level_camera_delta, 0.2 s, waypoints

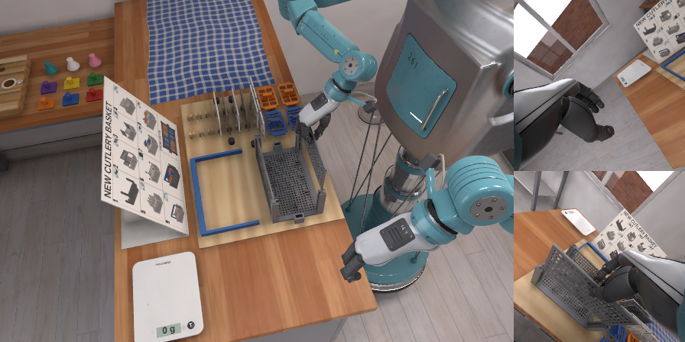R 106 817 654, 1 100 -2, -96 0 -27, 0, tips 14 38 125, 22 52 124, 2 51 125. L 155 634 239, 0 100 0, 95 0 33, 40, tips 15 -19 124, 21 -74 125, 4 -74 125. Base. Camera 1027, -4 83 56, 100 5 0

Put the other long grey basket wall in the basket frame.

R500505500500500500500t498522491i498488495m503490494 L500500500500500500499t500500500i500500500m500500500 B500500500
